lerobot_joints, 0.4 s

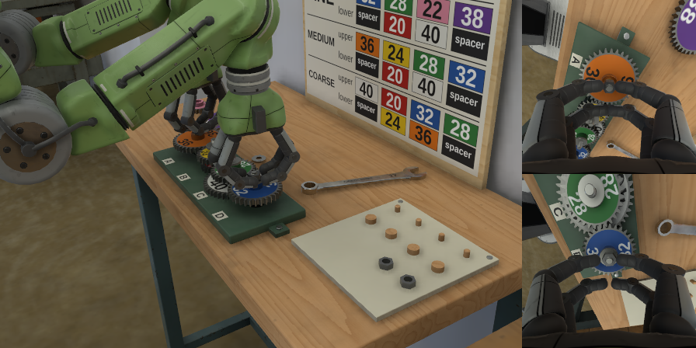R joints 1 -9 19 105 117 152 128, 412 -203 62, 0 0 -100, 98 -22 0, 19, tips 19 -18 131, 18 17 131, -18 10 128, -18 -10 128. L joints -27 -9 37 82 125 141 -5, 422 26 63, 0 1 -100, 92 39 1, 13, tips 18 14 131, 18 -15 131, -18 -6 127, -18 5 127. Torso joints 809. Base. Camera 92 -864 466, 39 79 -47, 88 -48 -7
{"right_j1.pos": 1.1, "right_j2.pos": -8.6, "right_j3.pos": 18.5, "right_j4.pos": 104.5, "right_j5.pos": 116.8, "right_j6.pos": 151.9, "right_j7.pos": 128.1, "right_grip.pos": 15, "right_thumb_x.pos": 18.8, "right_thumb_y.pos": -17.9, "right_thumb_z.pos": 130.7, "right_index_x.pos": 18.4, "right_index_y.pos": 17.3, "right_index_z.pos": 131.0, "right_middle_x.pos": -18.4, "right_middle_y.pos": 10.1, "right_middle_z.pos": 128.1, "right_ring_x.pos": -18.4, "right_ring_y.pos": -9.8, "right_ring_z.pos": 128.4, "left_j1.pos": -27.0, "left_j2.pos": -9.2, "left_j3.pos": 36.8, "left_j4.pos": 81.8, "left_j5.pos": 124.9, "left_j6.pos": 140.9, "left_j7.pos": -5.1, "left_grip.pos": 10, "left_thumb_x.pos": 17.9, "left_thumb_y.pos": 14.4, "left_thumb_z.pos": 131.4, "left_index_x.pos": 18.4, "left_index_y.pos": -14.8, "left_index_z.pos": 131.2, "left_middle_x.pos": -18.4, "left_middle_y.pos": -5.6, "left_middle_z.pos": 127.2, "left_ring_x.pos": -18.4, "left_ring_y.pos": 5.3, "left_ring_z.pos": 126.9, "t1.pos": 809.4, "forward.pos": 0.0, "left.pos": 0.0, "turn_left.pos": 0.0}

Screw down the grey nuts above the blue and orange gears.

{"right_j1.pos": 0.6, "right_j2.pos": -9.9, "right_j3.pos": 26.5, "right_j4.pos": 95.9, "right_j5.pos": 120.1, "right_j6.pos": 148.0, "right_j7.pos": 77.3, "right_grip.pos": 17, "right_thumb_x.pos": 18.8, "right_thumb_y.pos": -19.4, "right_thumb_z.pos": 130.6, "right_index_x.pos": 18.4, "right_index_y.pos": 18.3, "right_index_z.pos": 131.0, "right_middle_x.pos": -18.4, "right_middle_y.pos": 17.9, "right_middle_z.pos": 130.7, "right_ring_x.pos": -18.4, "right_ring_y.pos": -18.3, "right_ring_z.pos": 130.7, "left_j1.pos": -27.6, "left_j2.pos": -10.1, "left_j3.pos": 38.5, "left_j4.pos": 80.3, "left_j5.pos": 125.9, "left_j6.pos": 140.0, "left_j7.pos": -17.2, "left_grip.pos": 0, "left_thumb_x.pos": 18.0, "left_thumb_y.pos": -4.5, "left_thumb_z.pos": 119.0, "left_index_x.pos": 19.4, "left_index_y.pos": 13.6, "left_index_z.pos": 110.7, "left_middle_x.pos": -18.4, "left_middle_y.pos": 12.8, "left_middle_z.pos": 113.6, "left_ring_x.pos": -18.4, "left_ring_y.pos": -13.0, "left_ring_z.pos": 113.5, "t1.pos": 809.1, "forward.pos": 0.2, "left.pos": 0.0, "turn_left.pos": 0.0}
